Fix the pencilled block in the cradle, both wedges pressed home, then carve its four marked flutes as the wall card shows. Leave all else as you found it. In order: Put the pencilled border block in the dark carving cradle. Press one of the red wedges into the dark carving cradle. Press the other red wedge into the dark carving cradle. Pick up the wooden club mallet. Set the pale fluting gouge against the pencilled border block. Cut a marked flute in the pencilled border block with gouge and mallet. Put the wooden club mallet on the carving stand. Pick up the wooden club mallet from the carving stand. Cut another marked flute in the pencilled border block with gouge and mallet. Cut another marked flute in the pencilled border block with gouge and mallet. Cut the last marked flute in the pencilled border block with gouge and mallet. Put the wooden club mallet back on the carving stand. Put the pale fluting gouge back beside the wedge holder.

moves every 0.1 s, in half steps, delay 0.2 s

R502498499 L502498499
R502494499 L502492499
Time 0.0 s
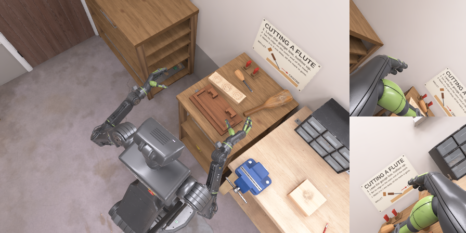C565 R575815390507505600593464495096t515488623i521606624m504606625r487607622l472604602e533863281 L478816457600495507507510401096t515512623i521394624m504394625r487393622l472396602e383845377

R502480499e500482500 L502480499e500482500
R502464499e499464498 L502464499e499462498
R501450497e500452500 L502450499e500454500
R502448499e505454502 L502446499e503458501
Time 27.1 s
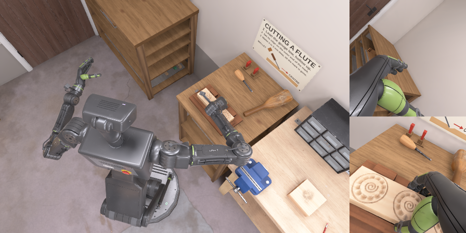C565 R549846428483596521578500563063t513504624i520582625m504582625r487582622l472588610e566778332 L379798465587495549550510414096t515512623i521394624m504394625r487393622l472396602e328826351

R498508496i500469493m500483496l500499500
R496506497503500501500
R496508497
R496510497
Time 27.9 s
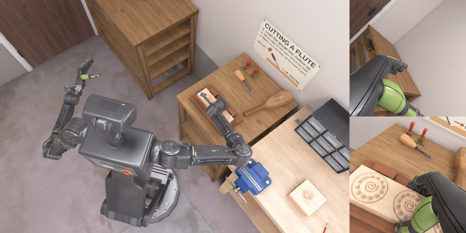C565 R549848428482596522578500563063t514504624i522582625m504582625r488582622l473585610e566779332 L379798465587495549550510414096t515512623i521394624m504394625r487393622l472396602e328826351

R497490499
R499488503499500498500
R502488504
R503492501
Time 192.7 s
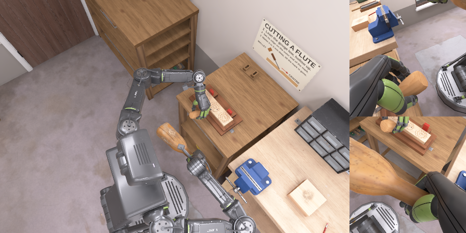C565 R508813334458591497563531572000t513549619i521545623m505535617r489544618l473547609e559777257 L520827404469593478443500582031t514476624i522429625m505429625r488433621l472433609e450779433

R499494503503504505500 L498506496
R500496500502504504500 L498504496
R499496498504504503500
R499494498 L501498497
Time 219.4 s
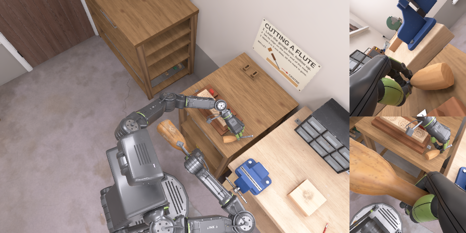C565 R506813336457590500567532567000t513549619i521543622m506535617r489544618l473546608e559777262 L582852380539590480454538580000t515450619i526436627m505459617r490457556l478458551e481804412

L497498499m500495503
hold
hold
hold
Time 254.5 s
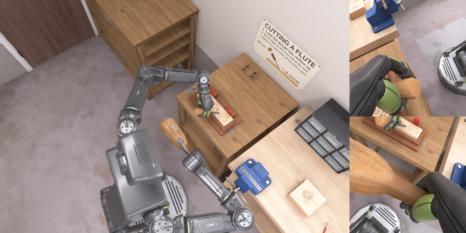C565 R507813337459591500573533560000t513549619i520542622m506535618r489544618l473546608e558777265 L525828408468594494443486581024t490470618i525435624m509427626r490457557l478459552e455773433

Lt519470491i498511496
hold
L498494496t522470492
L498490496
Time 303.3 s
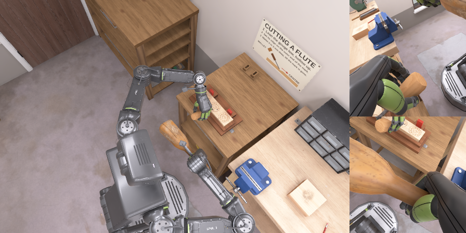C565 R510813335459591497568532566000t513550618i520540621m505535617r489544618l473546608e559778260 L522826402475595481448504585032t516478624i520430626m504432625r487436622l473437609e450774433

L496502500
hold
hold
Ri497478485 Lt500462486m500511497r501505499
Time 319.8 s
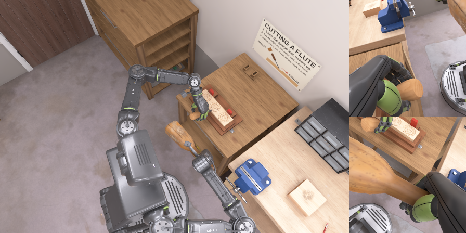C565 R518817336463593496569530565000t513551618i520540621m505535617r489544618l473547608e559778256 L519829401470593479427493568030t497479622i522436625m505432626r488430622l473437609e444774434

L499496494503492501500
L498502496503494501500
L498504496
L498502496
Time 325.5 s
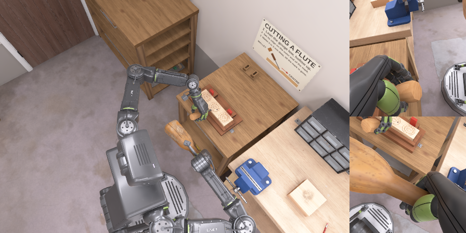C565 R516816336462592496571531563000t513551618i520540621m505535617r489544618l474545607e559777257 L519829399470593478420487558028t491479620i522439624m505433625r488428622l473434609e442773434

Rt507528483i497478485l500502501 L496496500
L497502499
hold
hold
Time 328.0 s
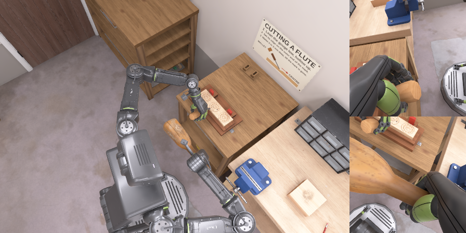C565 R513815336462592498574532559000t513551618i520539621m505535617r489544618l473547608e559777261 L518828400469592478419487558028t491479620i522439624m505434625r488429622l473435609e441772434

L499488494499504498500
L500490496497504499500
L502494495497504499500
L502500495
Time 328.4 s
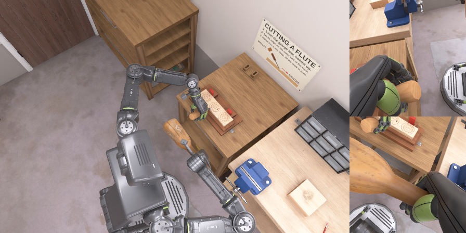C565 R513815336462592498574532560000t513551618i520539621m505535617r489544618l473547608e559777261 L518827400469593478420488559028t491479620i522439624m505434625r488429622l473435609e441772434

L500504496
hold
hold
hold
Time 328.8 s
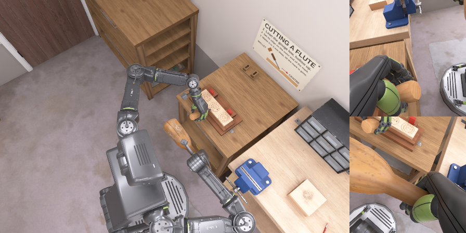C565 R513815336461592498574532559000t513551618i520539621m505535617r489544618l473547608e559777261 L519828399469592477421489560028t491479620i522439624m505434625r488429622l473435609e442772434

Lt516464491i498515494m500510496
hold
L499498498
hold
L501498497
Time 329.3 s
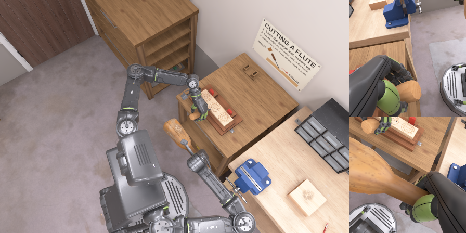C565 R513815336461592498574532560000t513551618i520539621m505535617r489544618l473547608e559777261 L519828399469592477421489560028t492479620i522439624m505434625r488429622l473435609e442772434

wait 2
L500492496
L501490493
L501494493
L500500496
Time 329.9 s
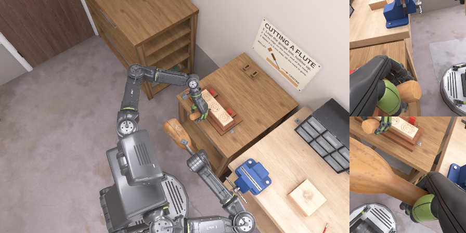C565 R513815336461592498574532559000t513551618i520539621m505535617r489544618l473547608e559777261 L519828399469592477421489560028t492479621i522439624m505434625r488429622l473436609e442772434

L498502496
hold
hold
hold
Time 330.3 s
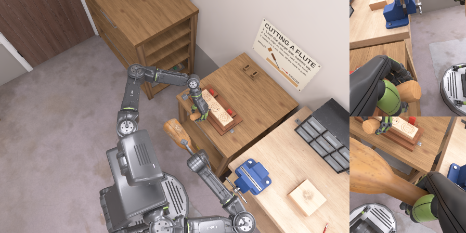C565 R513815336461592498574532559000t513551618i520539621m505535617r489544618l473547608e559777261 L519828399469592477421489560028t492479621i522439624m505434625r488429622l473436609e443773434

R554520528500514496500
R606548557497528490500
R623560572495540487500
R590548561496536488500
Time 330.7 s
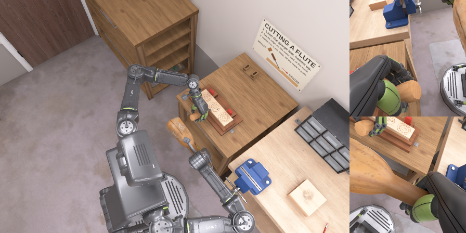C565 R520819340465594499579530554000t513551618i520539621m505535617r489544618l473547608e559777262 L519828399469592477421489560028t492479621i522439624m505434625r488429622l473436609e443773434

R495492496505500502500
R407432421515464515500t506529484i498482488l501497499e509482441 Lt528461490i499512495m500508496r500507498l500502499
R387422404513458516500e507476442 Le503500496
R430454442510474510500i497480486 Lt522461489i499515494r500505498l499500500
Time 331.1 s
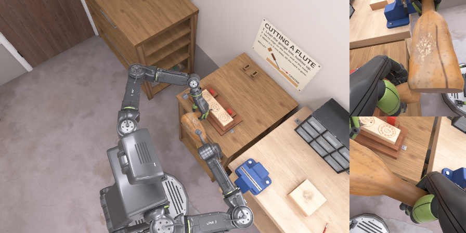C565 R529824346467594500582529549000t513551618i520539621m505535617r489544618l473548608e558780265 L520829400469592477421489561028t490480620i521440624m505434625r488430622l474435609e443773434

R483482486506494506500i497480487 Lt514462488i499521492m499511496r500504499l500501500
Lt509462488r500503499
R502494504
Lt509463488m501511496r501504499
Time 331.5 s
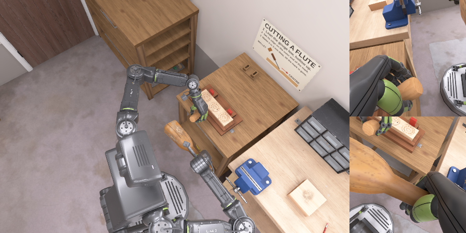C565 R516816335462593497571531563000t513551618i520540621m505535617r489544618l473547608e559777257 L519828398469592477421489560031t500480622i523434625m504432625r487431622l473437609e443772434

hold
Lt510464489i497520492
hold
L498496496t511465490l501502500
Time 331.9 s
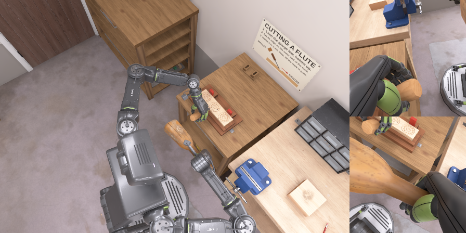C565 R516816336462592497571532563000t513551618i520540621m505535617r489544618l473547608e559777258 L519828399469592477421489560029t495479621i523437625m505432625r488429622l473436609e443773434

hold
Lt511465490i499518493
hold
Lt510465490l502503499
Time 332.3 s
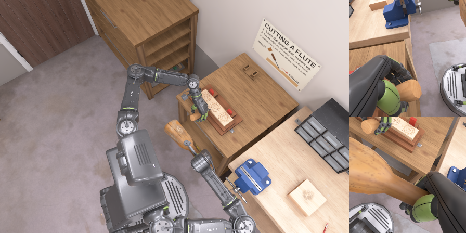C565 R516816336462592497571532563000t513551618i520540621m505535617r489544618l473547608e559777258 L519828399469592477421489560029t493479620i521437624m505433625r488429622l473436609e442772434

hold
L502498495
Ll502502500
L502498495
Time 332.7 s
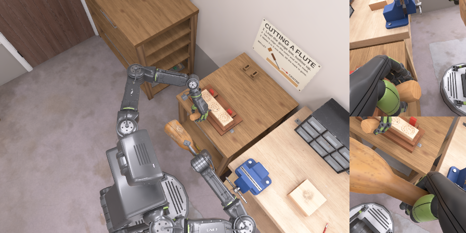C565 R516816336462592497571531563000t513551618i520540621m505535617r489544618l473547608e559777258 L519828399469592477421489560028t491478620i522439624m505433625r488429622l473435609e442772434

hold
hold
hold
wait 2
L499498498
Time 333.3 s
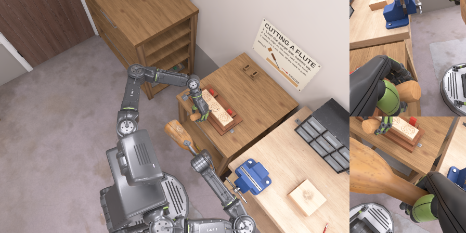C565 R516816336462592497571531563000t513551618i520540621m505535617r489544618l473547608e559777258 L520828398470592477421489560027t490478620i522439624m505433625r488428622l474434609e443773434

hold
L499498498
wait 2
L497494499
L496490500501498502500
L496490500502496504500
L496494500
L496500500
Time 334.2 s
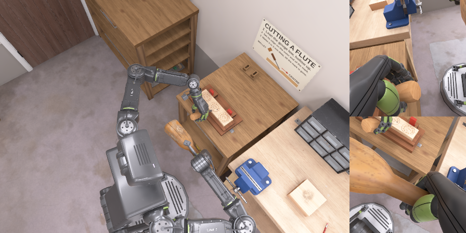C565 R516816336462592497571532563000t513551618i520540621m505535617r489544618l473547608e559777258 L519828399469592477421488560027t489478620i522440624m505433625r488428622l474434609e443772434

L497504499
L499504498
hold
hold
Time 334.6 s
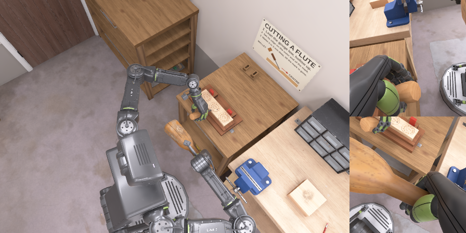C565 R516816336462592497571531563000t513551618i520540621m505535617r489544618l473547608e559777258 L519828399469592477420487559027t489478619i522440624m505433625r488428622l474433610e442772434

hold
L497494499
L494492501
L494496501
L496502500
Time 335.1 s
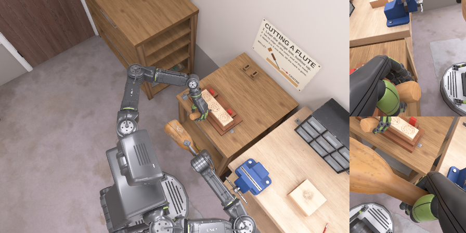C565 R516816336462592497571531563000t513551618i520540621m505535617r489544618l473547608e559777258 L519828400469592478420487559027t489478619i522440624m505433625r488428622l474433609e442772434

hold
hold
hold
L497498499
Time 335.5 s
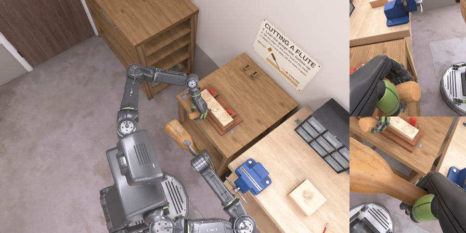C565 R516816336462593497571531563000t513551618i520539621m505535617r489544618l473547608e559777258 L518828400469592477420487559026t489478619i522440624m505433625r488428622l474433609e441772434

L496498500
hold
Lt514466492i498513495r501506499
hold
hold
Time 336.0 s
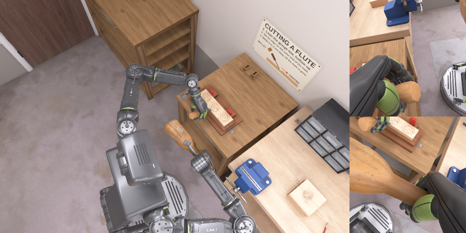C565 R516816336462592497571532563000t513551618i520539621m505535617r489544618l473547608e559777258 L518828401469592478420487559026t488478619i521440624m505434625r489428622l474433609e441772434

L496498497
L495498498
hold
Lt514466492i500514494r500505499l500504499
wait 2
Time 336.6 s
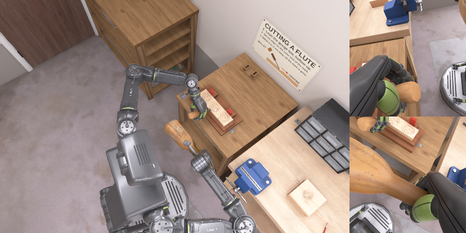C565 R516816336462592497571531563000t513551618i520539621m505535617r489544618l473547608e559777258 L517828401469592477420487559026t488478619i521440624m505434625r489428622l474433609e440772434

R512522535500528496500
R526548570496554488500
R557558581493558488500
R564542561497542490500
R491490491508500502500e497496499
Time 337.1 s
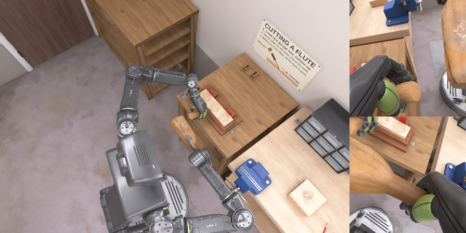C565 R519821343466594500583529547000t513551618i520540621m505535617r489544618l473547608e558778267 L517828400469592478420487559026t489478619i522441624m505434625r489428622l474433609e440772434

R406434426517464514500t506528484i497482488 Lt520467494i498508497m500507498l500505499
R389426417515458515500 Lm500507497
R433456452509474509500t506528483i497480486 Lt518466493i499510496
R484486491t506527484i497480487 Li499512495
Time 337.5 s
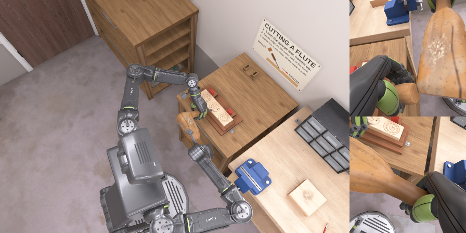C565 R517821344466594501583530547000t513551618i520540621m505535617r489544618l473547608e558779269 L518829401468592477420487559025t486478618i522442623m505435625r489428622l474432609e441773434

R500496504 L503500505
hold
hold
hold
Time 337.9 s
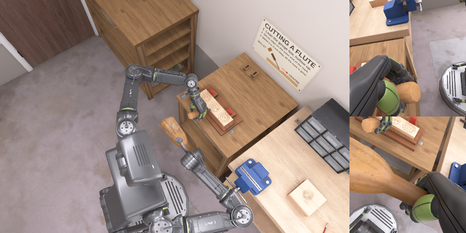C565 R508816339463593499576531557000t513551618i520540621m505535617r489544618l473547608e558777268 L517828401468592477420487559026t488478619i521441624m505434625r489428622l473433609e441773434

hold
hold
L498496496
hold
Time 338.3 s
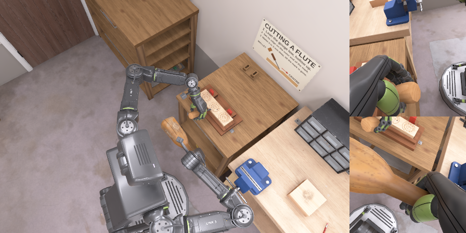C565 R509817338463593499577531556000t513551618i520540621m505535617r489544618l473547608e558777267 L517828401468592477420487559026t488478619i521441624m505434625r489428622l473433609e441773434

L498496496
hold
hold
R542518523503518496500
